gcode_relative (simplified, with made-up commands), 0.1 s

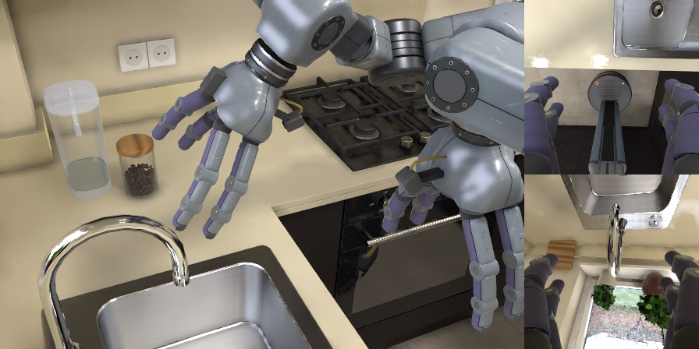R 793 -242 415, 56 -18 -81, 10 98 -14, 151, tips 22 -88 176, 22 88 176, -22 88 176, -22 -88 176. L 535 -11 370, 0 0 -100, 0 -100 0, 151, tips 22 88 176, 22 -88 176, -22 -88 176, -22 88 176. Camera 926 353 826, -31 -76 -56, -93 38 0

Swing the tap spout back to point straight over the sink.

M2
